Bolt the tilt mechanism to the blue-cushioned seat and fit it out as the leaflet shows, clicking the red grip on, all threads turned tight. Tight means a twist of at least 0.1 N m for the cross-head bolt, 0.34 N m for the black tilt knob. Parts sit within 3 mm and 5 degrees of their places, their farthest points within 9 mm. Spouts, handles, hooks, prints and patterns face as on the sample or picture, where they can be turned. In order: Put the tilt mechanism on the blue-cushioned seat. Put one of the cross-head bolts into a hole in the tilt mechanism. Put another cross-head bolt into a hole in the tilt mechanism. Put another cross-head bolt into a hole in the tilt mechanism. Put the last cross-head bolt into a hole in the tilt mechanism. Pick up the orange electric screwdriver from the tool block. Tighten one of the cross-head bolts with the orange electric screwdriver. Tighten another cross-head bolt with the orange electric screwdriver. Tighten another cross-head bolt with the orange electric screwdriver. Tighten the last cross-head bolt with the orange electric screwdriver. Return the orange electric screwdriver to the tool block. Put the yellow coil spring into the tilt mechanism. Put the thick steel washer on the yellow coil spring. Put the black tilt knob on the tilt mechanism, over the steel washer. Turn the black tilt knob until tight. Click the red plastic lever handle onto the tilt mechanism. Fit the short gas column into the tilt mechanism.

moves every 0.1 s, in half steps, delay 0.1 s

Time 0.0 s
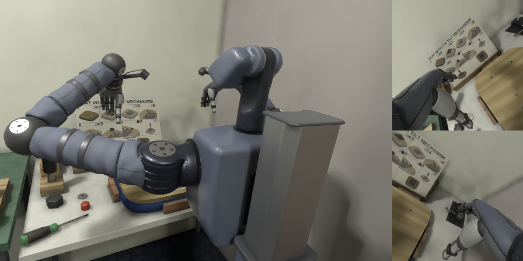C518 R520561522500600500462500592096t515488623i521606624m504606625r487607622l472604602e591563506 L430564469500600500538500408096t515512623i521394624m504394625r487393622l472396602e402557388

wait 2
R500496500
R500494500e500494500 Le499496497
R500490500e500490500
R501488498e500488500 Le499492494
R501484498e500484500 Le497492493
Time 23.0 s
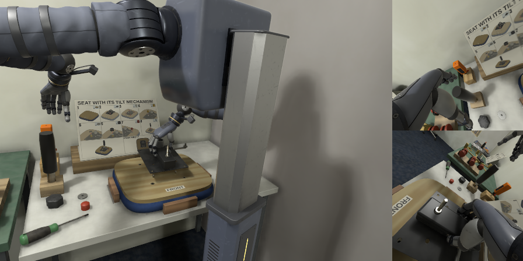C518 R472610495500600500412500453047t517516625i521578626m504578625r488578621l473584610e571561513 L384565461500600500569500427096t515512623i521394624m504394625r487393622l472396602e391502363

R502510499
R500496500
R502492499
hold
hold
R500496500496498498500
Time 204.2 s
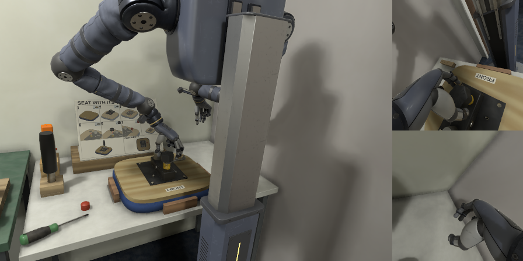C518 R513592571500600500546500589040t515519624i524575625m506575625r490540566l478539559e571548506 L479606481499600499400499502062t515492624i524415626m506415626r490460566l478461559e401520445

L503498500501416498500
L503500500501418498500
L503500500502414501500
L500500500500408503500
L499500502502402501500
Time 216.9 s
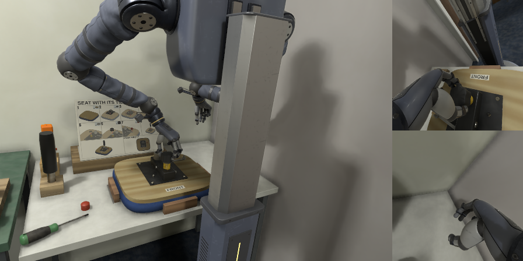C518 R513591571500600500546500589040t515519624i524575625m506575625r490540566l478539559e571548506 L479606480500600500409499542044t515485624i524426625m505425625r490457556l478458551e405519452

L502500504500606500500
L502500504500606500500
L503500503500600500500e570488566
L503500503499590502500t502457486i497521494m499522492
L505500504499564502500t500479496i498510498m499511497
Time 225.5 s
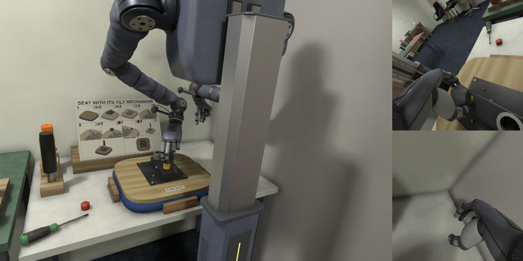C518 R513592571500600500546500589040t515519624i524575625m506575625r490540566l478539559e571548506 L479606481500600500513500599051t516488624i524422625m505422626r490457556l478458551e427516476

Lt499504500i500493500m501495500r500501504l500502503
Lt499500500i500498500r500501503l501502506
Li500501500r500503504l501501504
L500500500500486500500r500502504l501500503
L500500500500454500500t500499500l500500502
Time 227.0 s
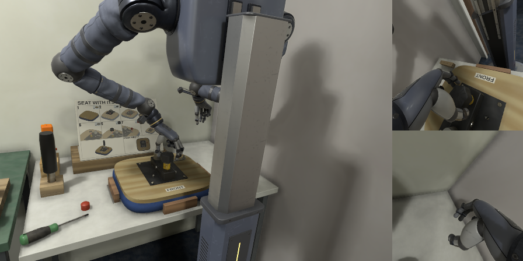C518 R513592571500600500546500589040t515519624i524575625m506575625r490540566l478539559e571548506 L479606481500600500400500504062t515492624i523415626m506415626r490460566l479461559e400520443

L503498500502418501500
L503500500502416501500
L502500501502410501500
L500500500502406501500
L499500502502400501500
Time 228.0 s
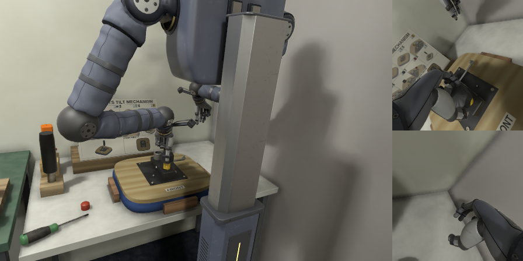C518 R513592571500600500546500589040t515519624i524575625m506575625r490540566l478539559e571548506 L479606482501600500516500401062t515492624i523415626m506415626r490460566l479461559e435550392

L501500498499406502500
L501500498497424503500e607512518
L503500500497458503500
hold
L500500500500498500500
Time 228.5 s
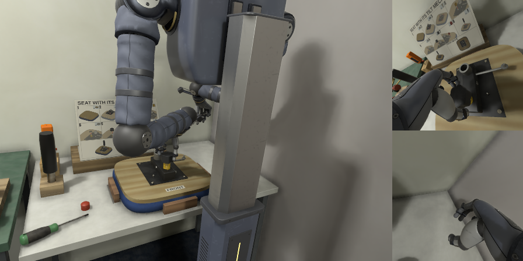C518 R513592571500600500546500589040t515519624i524575625m506575625r490540566l478539559e571548506 L479606481500600500579500438062t515492624i523415626m506415626r490460566l479461559e465555392

Lt500495500i500504500m500505500
hold
Li500504500m500505500
Lt500496500i500505500m500505500
Lt500496500i500505500m500505500
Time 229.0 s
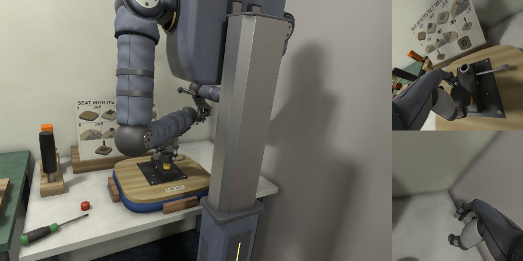C518 R513592571500600500546500589040t515519624i524575625m506575625r490540566l478539559e571548506 L479606481500600500579500439053t515488625i523419626m506420626r490460566l479461559e466555392

Lt500501500i500505500m500506500
Li500505500m500500499
Li500505500
Lt500487499i500505499m500506498
Lt502471494i499513497m500515496r500499498l500500498
Lt503457487i498521494m500522493r500500497
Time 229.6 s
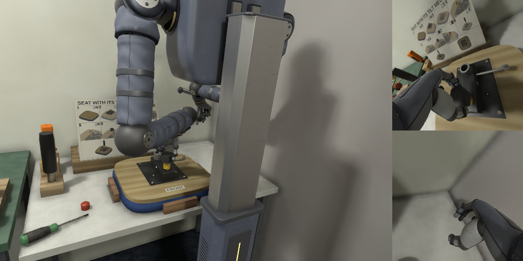C518 R513592571500600500546500589040t515519624i524575625m506575625r490540566l478539559e571548506 L479606482500600500579500439048t515487625i524425626m506423625r490460566l479461559e466555392

Lt504457486i498522494m499522493l501500497
L500500500500510500500t503456485i497523494m499524492r500500497
L500500500500542500500r500500497l501499498
L500500500500572500500l500500498
L500500500500590500500t503461488i498521495m500521493r500500497l500500498e372480495
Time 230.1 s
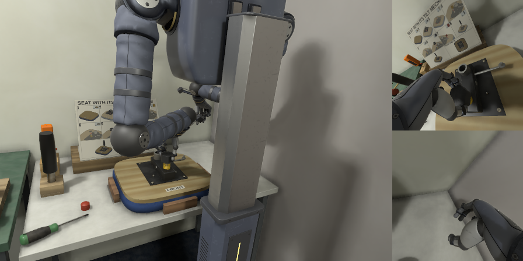C518 R513592571500600500546500589040t515519624i524575625m506575625r490540566l478539559e571548506 L479606482500600500570500429044t516485625i523426625m505425625r490460562l479460556e461555391

L500500500500598500500t502465490i499518495m500519494l500500498
L500500500501600498500t502461488i499520495m500521493r500499497l500499498
L500500500500600497500t502457485i498523494m500523492l500499498
L502500501498600499500t503456485l500499498e368444572
L502500501500600500500i497522494r500499499
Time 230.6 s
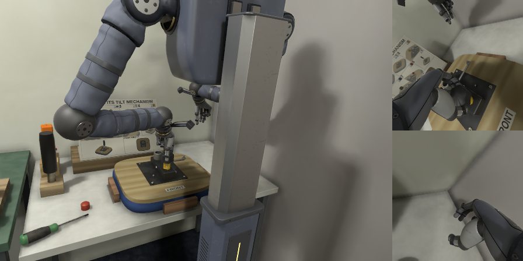C518 R513592571500600500546500589040t515519624i524575625m506575625r490540566l478539559e571548506 L479606481499600500487500401044t516485625i524426625m506425625r490460558l478459553e425546396

L500500500500598497500t503455484l500499499
L502500501500594497500r500499499
L502500501498590499500
L499500502500588500500
L499500502500586500500r499498499
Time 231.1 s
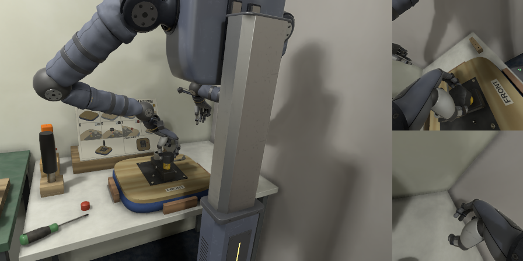C518 R513592571500600500546500589040t515519624i524575625m506575625r490540566l478539559e571548506 L480606481499600500414499449044t516485625i524427625m506425625r490458556l478458551e401528424

L500500503498584499500e505460600
L500502503498588499500
L500500503500594500500
L500500503500600500500
L502502504500602500500
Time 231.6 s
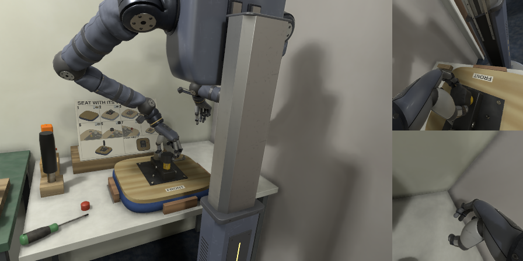C518 R513591571500600500546500589040t515519624i524575625m506575625r490540566l478539559e571548506 L479606481500600501405499530044t516485625i524426625m506425625r490457556l478458551e403519450

L502500504499602502500e563494581
L502500504499602502500
L503502503500600500500e569492570
L503500503500600500500
L503500503499586502500
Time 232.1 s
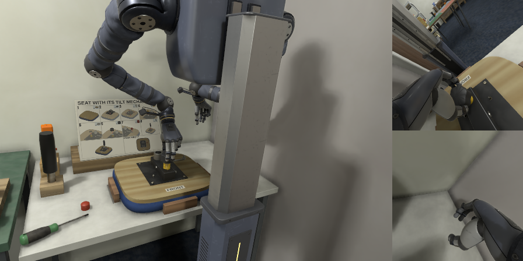C518 R513592571500600500546500589040t515519624i524575625m506575625r490540566l478539559e570548506 L479606481501600501469500595044t517485625i524426625m506425625r490457556l478458551e418518469

L503500503499554502500
L504500501500526500500
hold
hold
hold
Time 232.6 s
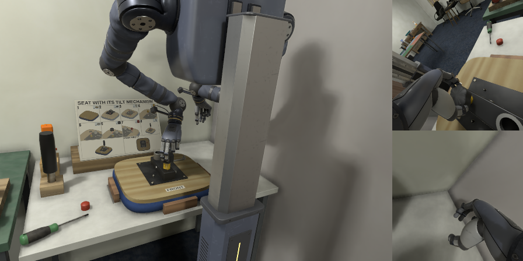C518 R513592571500600500546500589040t515519624i524575625m506575625r490540566l478539559e571548506 L478606481501600500513500599044t516485624i524426625m506425625r490457556l478458551e427516476

Lt501456485
Lt500474494i499512497m500513496
Lt500498500i500501500m500501500
Lt500501500i500499500m500499500
Lt500502500i500498500m500498500
Lt500503500i499497500m500497500
Lt499506500i499494500m500494500r500501502l500501501
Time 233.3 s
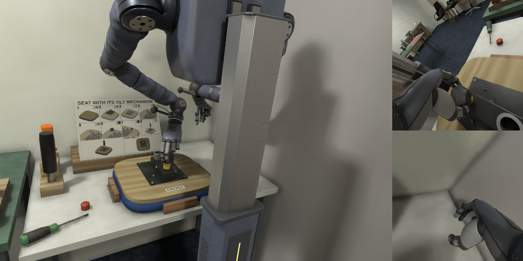C518 R513592571500600500546500589040t515519624i524575625m506575625r490540566l478539559e571548506 L479606481501600500513500599050t517488625i525423626m506422625r490457556l478458551e427517476

L502500501t499507500i499490500m500490500r500502504l501502503
Lt499503500i500493500m500494500r501503505l501502506
Lt499500500i500497500m500498500r500501506l500501504
Lt499498500
L500500500502484501500r500500503l500500502
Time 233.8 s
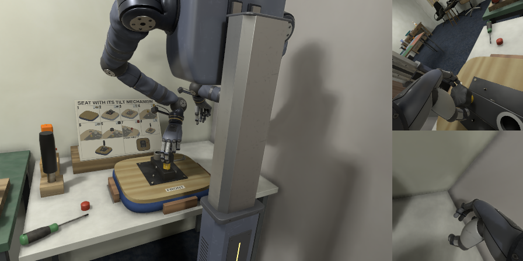C518 R513592571500600500546500589040t515519624i524575625m506575625r490540566l478539559e571548506 L479606481501600500513500599063t516493625i524414626m506415625r490459562l478460556e427517476

L500500500502452501500r500500502
L501500498500424500500r500500502
L498500499498406499500r500500502l501500502
L498500499500398500500
L500500500500398500500e435506425
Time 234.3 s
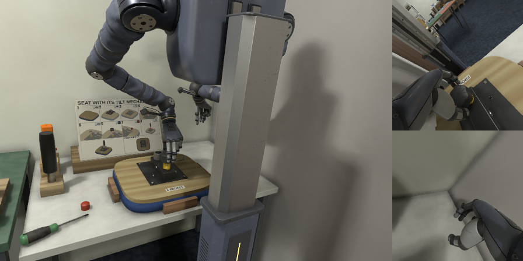C518 R513592571500600500546500589040t515519624i524575625m506575625r490540566l478539559e571548506 L479606481500600500453500588062t515492625i524415626m506415625r490459565l479460559e418519467

L503500500501398498500l500501501
L502500501501396498500
L500500500500400500500e452500424
L500500500500408500500
L500500500503412500500e477516418
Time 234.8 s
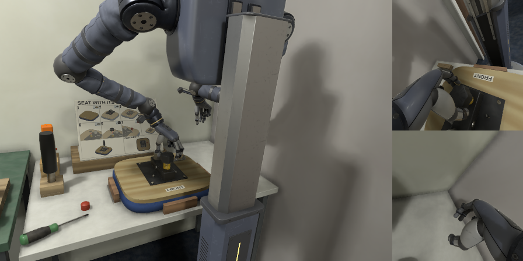C518 R513592571500600500546500589040t515519624i524575625m506575625r490540566l478539559e571548506 L479606481499600499401499511062t515492625i524415626m506415625r490459566l478461560e402521446

L502498501503414500500
L504498498501418498500
L503500500500416500500
L500502500502410501500
L499500502502404501500
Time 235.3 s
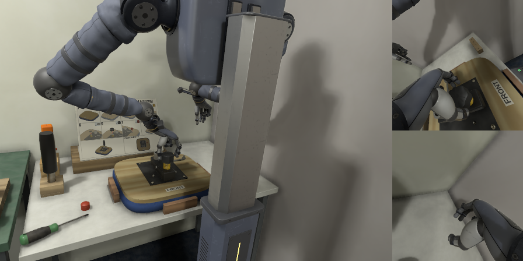C518 R513592571500600500546500589040t515519624i524575625m506575625r490540566l478539559e571548506 L480606481500600499423500436062t515492625i524415626m506415625r490459566l478461560e402530422

L499500502500400503500
L499500502500396503500
L497500500500394503500
L497502500500396503500
L498502499500396503500e650540466
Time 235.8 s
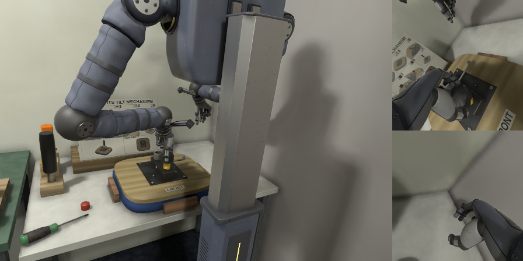C518 R513592571500600500546500589040t515519624i524575625m506575625r490540566l478539559e571548506 L479606482501600499509499400062t515492625i524415626m506415625r490459566l478461560e429548394

L500502497500398503500
L501500498499406502500
L501500498499426502500e604510518
L501500498497462503500
L500500500499488502500
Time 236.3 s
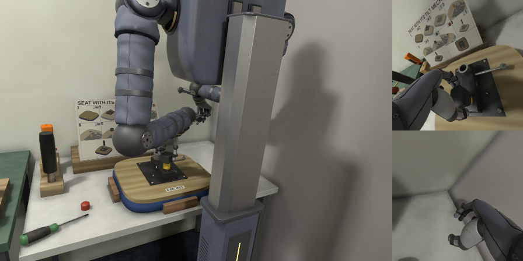C518 R513591571500600500546500589040t515519624i524575625m506575625r490540566l478539559e570548506 L479606481500600500578500438062t515492625i524415626m506415625r490459566l478461560e465555390

hold
Lt500496500i500504500m500505500
hold
L503500500t500496500i500504500m500505500
Lt500496500i500504500m500505500
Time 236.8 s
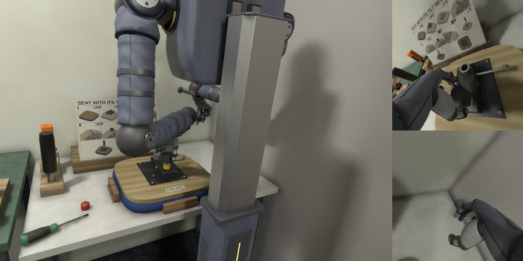C518 R513592571500600500546500589040t515519624i524575625m506575625r490540566l478539559e571548506 L479606481500600500580500439055t515489625i524418626m506419626r490459566l478461560e467555391

Lt500496500i500505500m500505500
Lt500496500i500505500m500505500
Lt500501500i500505500m500501500
Li500506500
Lt500488498i500506499m500507498r500500499l501500499
Lt502470494i499513497m500515496r500500497l501500497
Lt504456486i498520494m499521492
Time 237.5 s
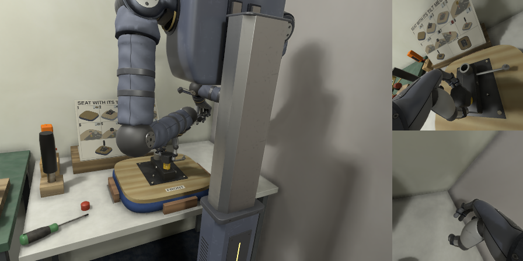C518 R513592571500600500546500589040t515519624i524575625m506575625r490540566l478539559e571548506 L479606482500600500579500439048t515488625i524425626m506424626r490459566l479461560e467555391

Lt504456485i498521494m499521492r500500497l501500497
L500500500500514500500t504455485i497523494m499523492r500500497l501500497
L500500500500546500500
L500500500500574500500r500500497l500500498
L500500500500590500500t503460487i498521495m500521493r500500497l500500498e371482500
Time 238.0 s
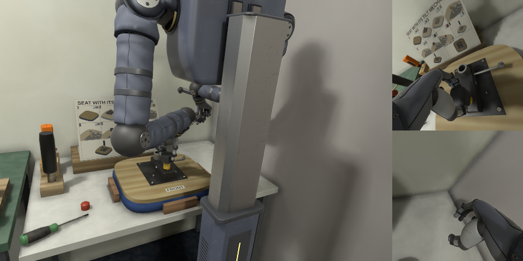C518 R513592571500600500546500589040t515519624i524575625m506575625r490540566l478539559e571548506 L479606481500600500569500428045t516485624i524426625m506425625r490460561l480461555e461554390

L500500500500592500500t503456485i498523494m500523492l500499498
L500500500500580500500r500499497l500499498
L500500500500568500500
L500500500501566498500l500499499
L500500500501564498500
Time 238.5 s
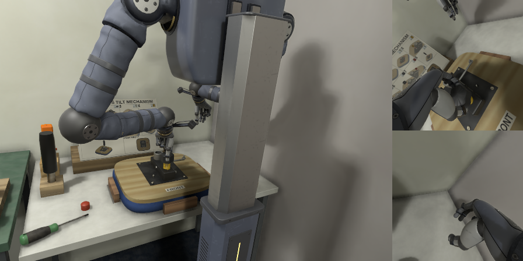C518 R513592571500600500546500589040t515519624i524575625m506575625r490540566l478539559e571548506 L479606481499600500499500400045t516485624i524426625m506425625r490459557l479460552e430548393

L499500502498564499500t503455484r499499499l500499499
L500500503498564499500e423458568
L502500501500564500500
L502500501500564500500
L502500501500564497500
